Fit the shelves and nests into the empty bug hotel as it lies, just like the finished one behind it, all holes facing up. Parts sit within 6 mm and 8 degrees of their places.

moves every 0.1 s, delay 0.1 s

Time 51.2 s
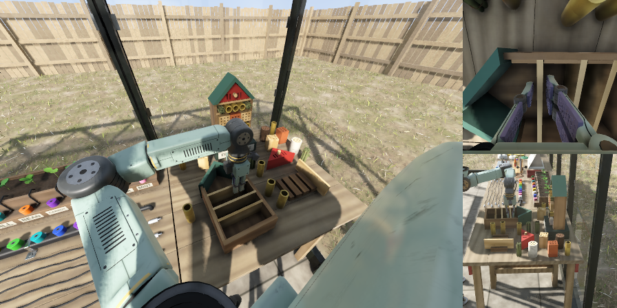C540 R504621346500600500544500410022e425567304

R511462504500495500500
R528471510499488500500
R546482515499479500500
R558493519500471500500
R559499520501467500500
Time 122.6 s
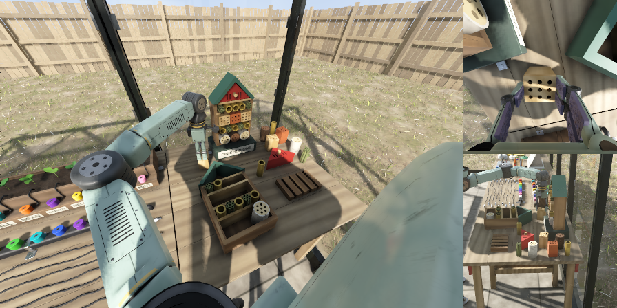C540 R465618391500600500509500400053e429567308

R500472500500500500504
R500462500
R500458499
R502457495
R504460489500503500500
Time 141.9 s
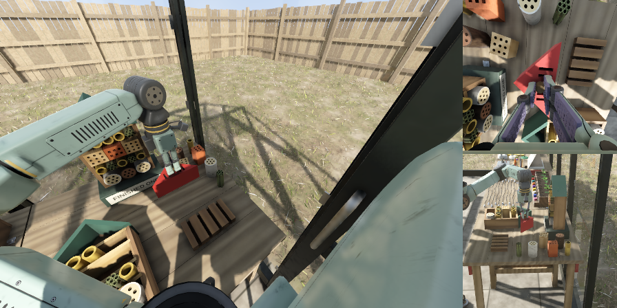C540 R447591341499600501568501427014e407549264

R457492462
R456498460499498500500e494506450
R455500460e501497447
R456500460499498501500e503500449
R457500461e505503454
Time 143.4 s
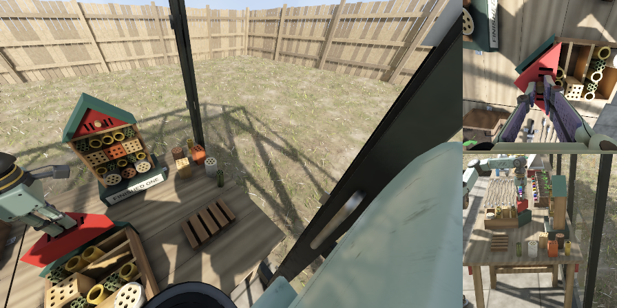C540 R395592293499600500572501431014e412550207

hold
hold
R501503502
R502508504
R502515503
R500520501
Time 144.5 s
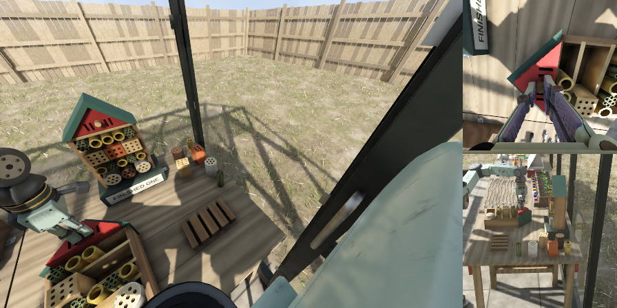C540 R396609295499600500572501431014e410557206

R500518500
R500510499
hold
hold
R500500500500500500510
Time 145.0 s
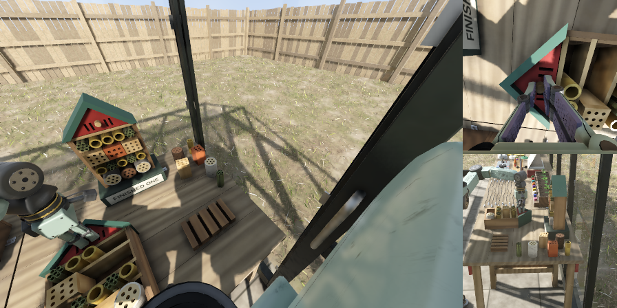C540 R395616295499600500572501431014e409561205

R500500500500500500508
hold
hold
R500498500
R500487501
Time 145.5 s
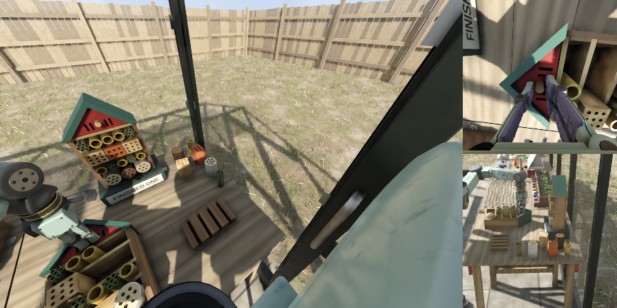C540 R395616295499600500572501431022e409561205

R502476503
R511474514501497500500
R522479528502493500525
R530488540502490500500
R535496547502488501500
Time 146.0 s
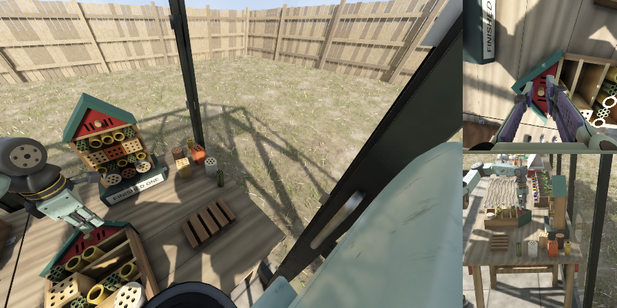C540 R402605303498600502577502436023e408555211

R537500550503486501500
R538501551504485500500
R537500550505485500500e495495547
R537500550505484500500e495504550
R536500550505483499500e499503551
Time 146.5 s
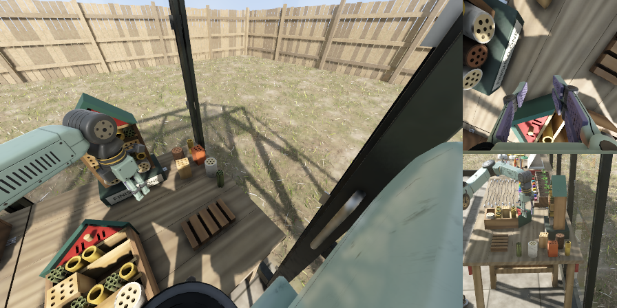C540 R422605331496600507591507459047e405549235

R535500550505482499500e504498550
R532500552506482500500e509495551
R527500556506482500500e509507555
R521500559506482499500e511512555
R514501559506483498500e516507551
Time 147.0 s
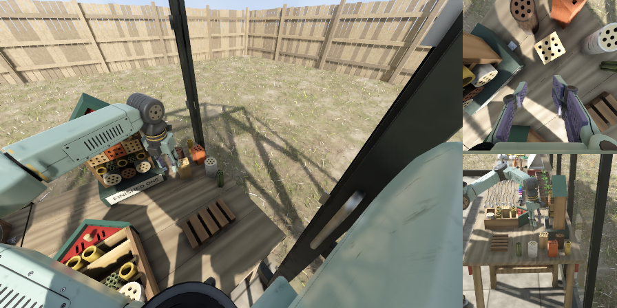C540 R439605359494599514599508492047e407550265

R509500562506483498500e520504549
R504500562505484498500
R501500563505485498500
R500500563506486499500
R500500561506488499500
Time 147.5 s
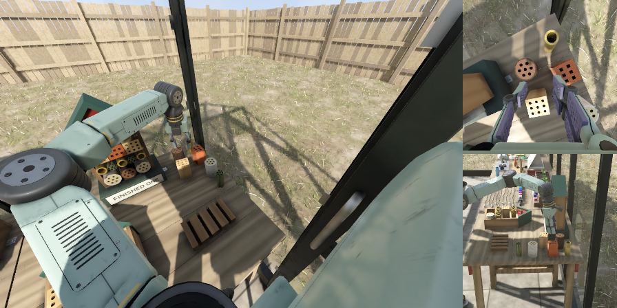C540 R443605393492598520597503522047e419553292

R500501557505489499500
R499508542503492500500
R498514526502496501500
R497510512
R497504503
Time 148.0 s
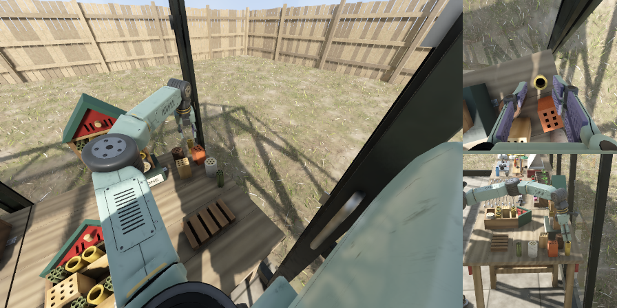C540 R444607415491597523593500536047e436558312

R498500500501500500500
hold
hold
hold
R501509500
R502517500
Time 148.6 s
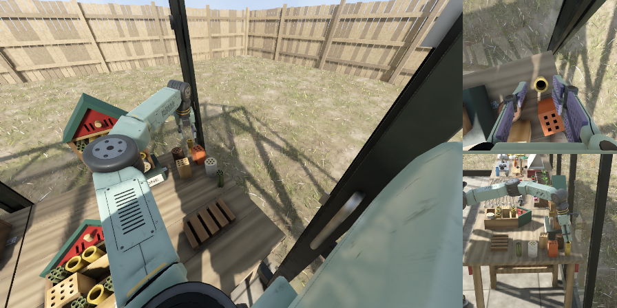C540 R443608416490597524593500536047e436559312

R501519500
R501517500500500500480
R500511500
R500505500
hold
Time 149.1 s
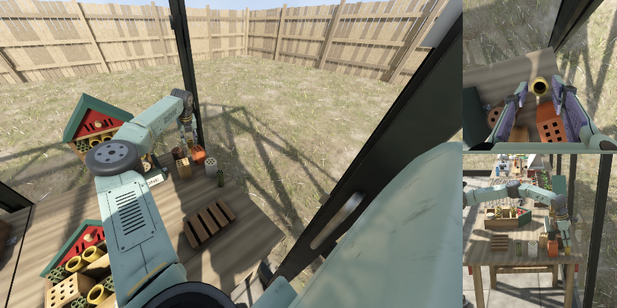C540 R444617416490597524593500536041e435563312

hold
hold
R500486500
R500471500500500500495
R500460498
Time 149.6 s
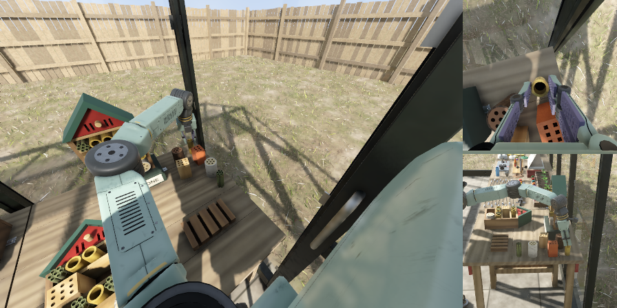C540 R444615416490597524593500536031e435562312

R500458495
R501459488500501500500
R500462479500502500500
R500467464499504500500
R500476450499507500500
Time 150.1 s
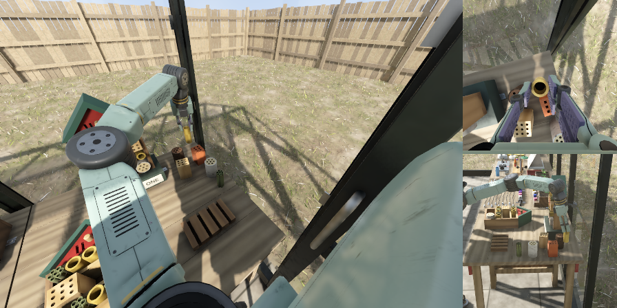C540 R444593411490596525594500535031e434551308

R500488441498510499500
R499496437498512499500e461508454
R496500436498513499500e463516453
R492501437498513499500e468512449
R488501436498514499500
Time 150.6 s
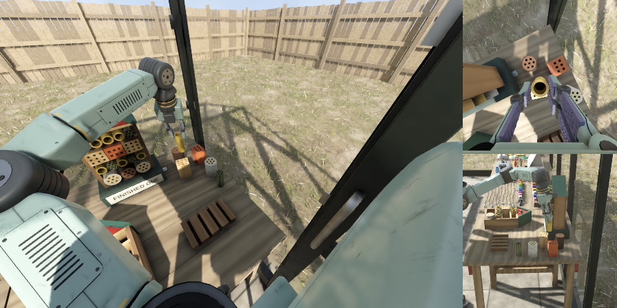C540 R444586379495597525599501517031e415548282

R483501438498515499500
R479501439498515499500e483508441
R476501438498515500500
R475500439499515500500
R475501440499515499500
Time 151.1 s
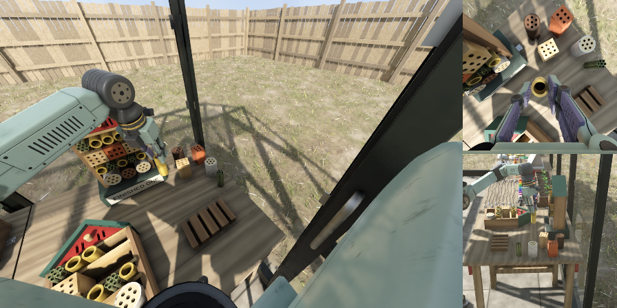C540 R434586346501597525599501490031e403554250

R475501439499514499500
R475501439500514499500
R474501439500513500500e511514438
R475501441500512500500e519502437
R476500443500511499500e525495439
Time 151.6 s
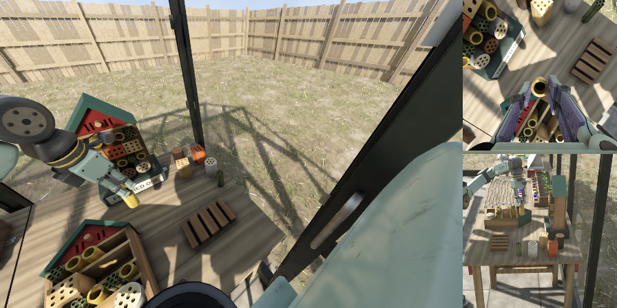C540 R421586313508597524594501465031e404565217

R478501448500509499500e524501449
R484509463500506500500e516511467
R492516481500503500500e508514483
R496512493e503509493
hold
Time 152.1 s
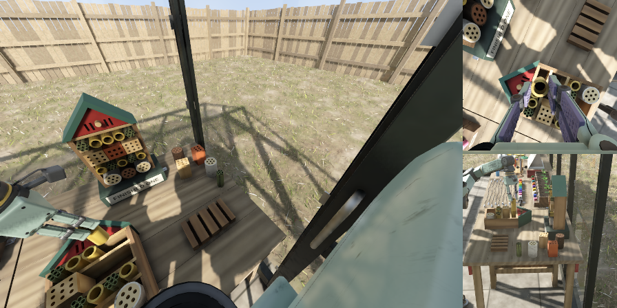C540 R412590290512596524588501452031e414568194

R500500500
hold
R500501500
R500507500
R500514500
R500518500
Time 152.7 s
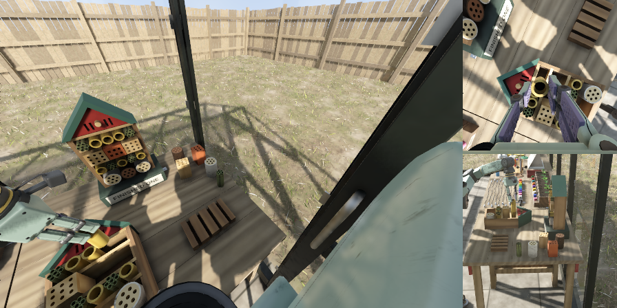C540 R411592289512597523588501452031e414569193

R500521500
R500524500
R499526500
R499527499
R498526498
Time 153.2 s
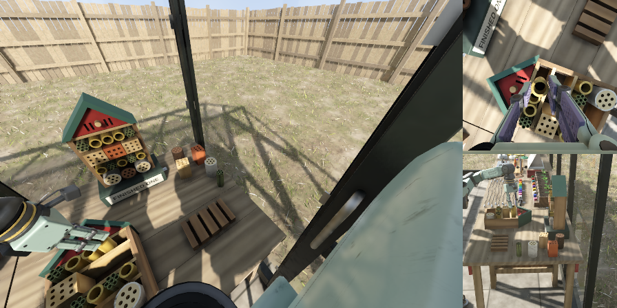C540 R411604289512596523588500452031e415577191

R499522499
R500516500
R500509500
hold
hold
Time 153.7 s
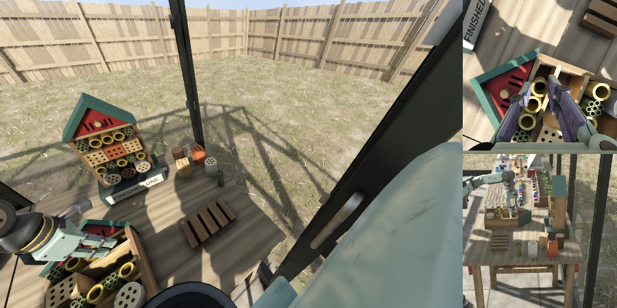C540 R411614289512596523588501452031e416583190

R500500500500500500510
R500500500499500500505
hold
R500500500500500500500
R500498500
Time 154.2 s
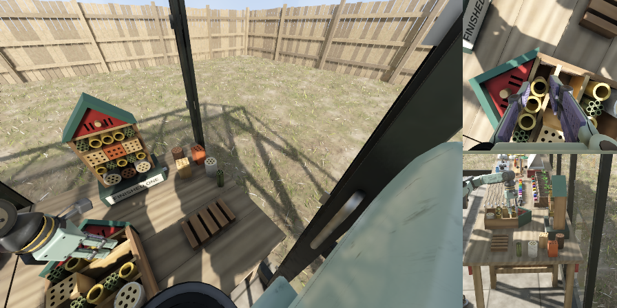C540 R411614289512597523588500452036e416582190

R500488501
R503478504500499500500
R515477514498495499500
R528484525497491499511
R538492535496487499500
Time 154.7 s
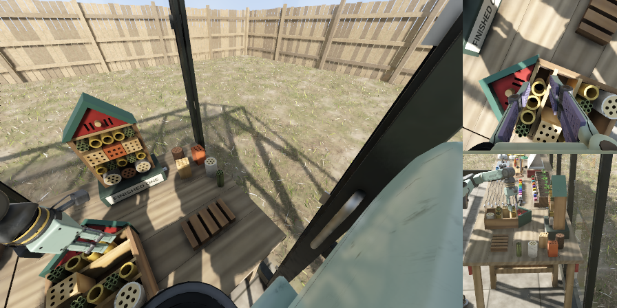C540 R413607292512597523589499455036e414577193

R542498538495484498500
R543500539495483498500
R544500540495481499500
R543500539494480499500
R544500540494479499500
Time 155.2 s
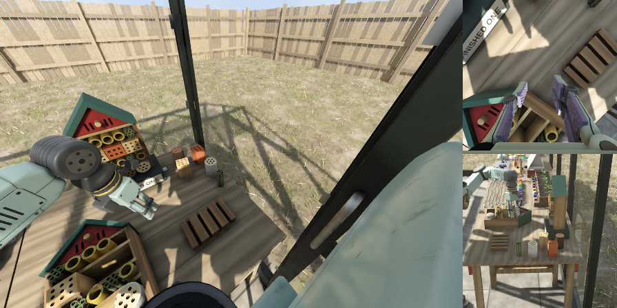C540 R436605312508598516599495484047e405559217

R543500540495478499500e501474566
R544500540496478500500e501492572
R543500541496479500500e504504575
R543501541496479500500e512501573
R543500540496480501500e518503570
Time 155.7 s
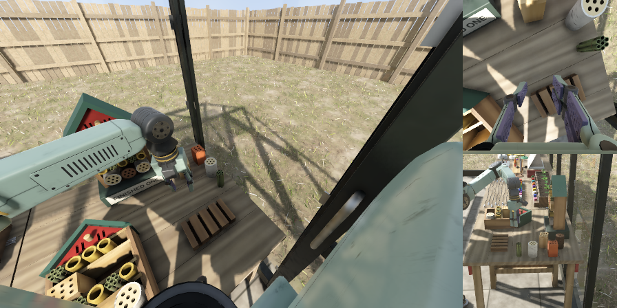C540 R459605334504600508597495524047e405549256

R543500539496482501500e525499565
R542500538497484501500e530494557
R539500536498486501500e530500551
R529506527499490501500e521513539
R516513516500495500500e511515523
